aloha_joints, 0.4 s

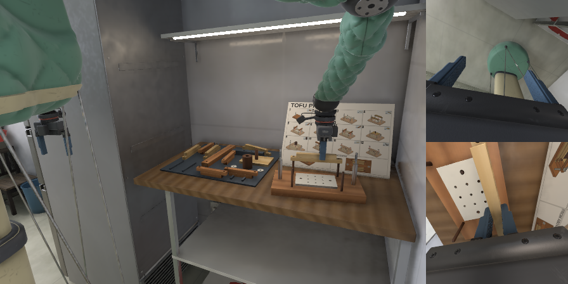R joints 39 78 -71 85 83 -57 -81, 596 -756 909, 0 0 -100, 100 -5 0, 17. L joints 24 61 -70 139 41 -86 74, 366 228 965, 0 0 -100, 0 -100 0, 110. Torso joints 945. Base. Camera -425 -631 1265, 92 27 -28, 26 -96 -5
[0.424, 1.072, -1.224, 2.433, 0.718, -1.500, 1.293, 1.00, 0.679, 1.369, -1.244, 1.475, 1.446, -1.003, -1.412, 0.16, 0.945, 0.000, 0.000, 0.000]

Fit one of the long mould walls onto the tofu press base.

[0.424, 1.072, -1.224, 2.433, 0.718, -1.501, 1.294, 1.00, 0.665, 1.321, -1.275, 1.413, 1.440, -0.953, -1.424, 0.00, 0.945, 0.000, 0.000, 0.000]
